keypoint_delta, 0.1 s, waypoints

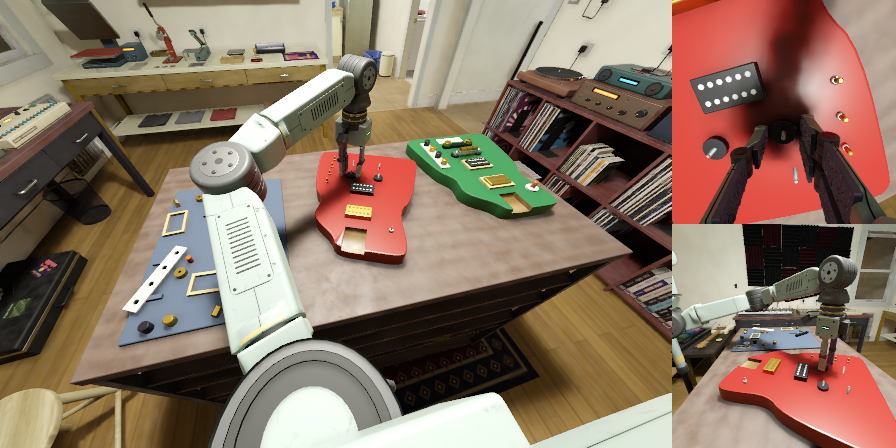R 46 394 580, 0 100 0, -90 0 43, 35. Base. Head -14 48. Camera 467, 0 74 67, 100 0 0

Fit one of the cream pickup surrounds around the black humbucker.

R500489500500501500500501500 B500500500 E504500
